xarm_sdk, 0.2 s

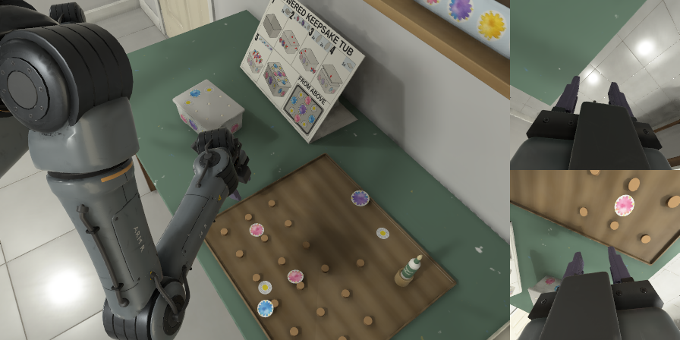R 316 -292 93, 23 -10 -97, -97 3 -23, 48. L 447 222 155, 1 0 -100, -100 4 -1, 56. Base. Camera -177 -557 923, 54 24 -81, 39 -92 -1
right.set_servo_cartesian([316.3, -291.6, 92.6, -166.6, -5.4, -92.9])
right.set_gripper_position(432)
left.set_servo_cartesian([447.1, 222.5, 154.7, -179.7, -0.1, -92.1])
left.set_gripper_position(502)
base.move(0.0, 0.0, 0.0)

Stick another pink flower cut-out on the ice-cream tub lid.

right.set_servo_cartesian([290.1, -326.8, 84.9, -173.2, -2.7, -97.5])
left.set_servo_cartesian([447.8, 223.2, 155.0, -179.7, 0.0, -92.1])
